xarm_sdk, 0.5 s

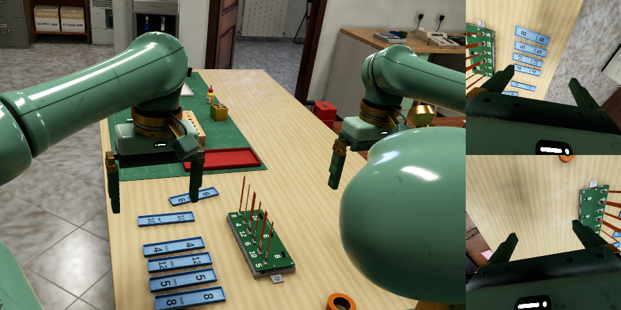R 527 -248 171, -3 0 -100, 0 100 0, 110. L 529 142 184, -1 0 -100, 0 100 0, 110. Camera 19 253 559, 80 -36 -48, -36 -93 10
right.set_servo_cartesian([527.1, -248.3, 171.5, 179.9, -1.6, -180.0])
right.set_gripper_position(850)
left.set_servo_cartesian([528.8, 142.5, 184.4, -179.9, -0.5, -179.9])
left.set_gripper_position(850)

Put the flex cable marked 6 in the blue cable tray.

right.set_servo_cartesian([541.2, -248.4, 121.9, 179.9, -4.2, -180.0])
left.set_servo_cartesian([539.4, 143.3, 139.9, -179.9, -1.9, -179.9])
